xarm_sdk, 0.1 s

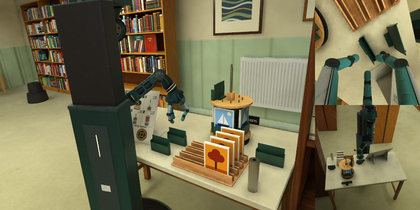R 199 -233 865, 0 0 -100, -18 98 0, 49, tips 0 -33 153, 28 16 153, -29 17 152. Base. Camera -884 -548 1333, 88 34 -32, 33 -94 -8
arm.set_servo_cartesian([199.1, -232.7, 864.7, 179.9, 0.1, -169.6])
arm.set_gripper_position(279)
arm.move_thumb(0.0, -32.6, 152.6)
arm.move_index(27.8, 16.0, 152.5)
arm.move_middle(-28.6, 16.5, 152.3)
base.move(0.0, 0.0, 0.0)

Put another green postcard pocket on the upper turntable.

arm.set_servo_cartesian([199.0, -232.7, 845.8, 179.9, 0.1, -169.6])
arm.set_gripper_position(277)
arm.move_thumb(0.0, -32.4, 152.6)
arm.move_index(28.4, 16.5, 152.7)
arm.move_middle(-28.3, 16.4, 152.3)
